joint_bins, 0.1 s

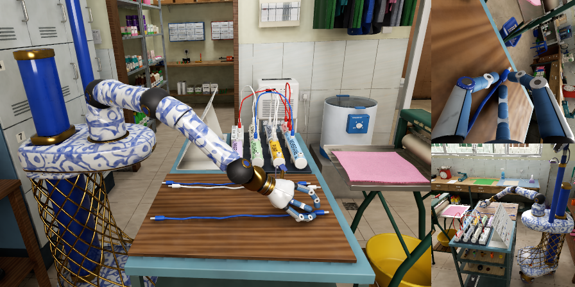R joints 39 82 17 47 71 23 -49, 791 -312 831, 84 6 -54, 34 -84 43, 19, tips 0 -17 146, 15 9 147, -16 9 146. Torso joints 564. Base. Camera 582 -1065 1345, -8 93 -37, 100 7 -4

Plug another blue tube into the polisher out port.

128 128 128 128 128 128 128 18 128 129 128 128 127 128 128 128 128 128 128 128 128
